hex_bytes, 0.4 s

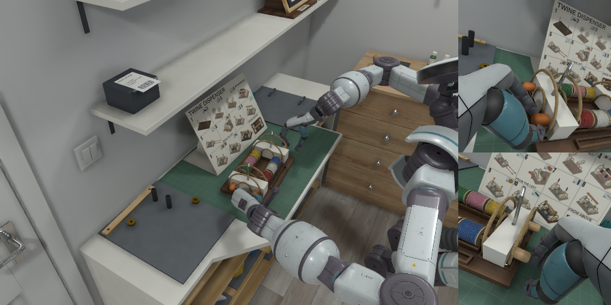R 271 981 1263, -10 98 -18, -89 0 46, 28, tips 21 34 153, 30 82 154, 6 82 154. L 83 982 953, 36 61 71, 89 1 -46, 7, tips 22 -39 153, 23 -77 155, 9 -55 81. Base. Camera 1034, 0 63 78, 100 1 0

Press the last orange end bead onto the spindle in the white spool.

800800800800800800C44800800800800800800800800800800800800800800800EB47F581D8047FF7D4804800800800800800800
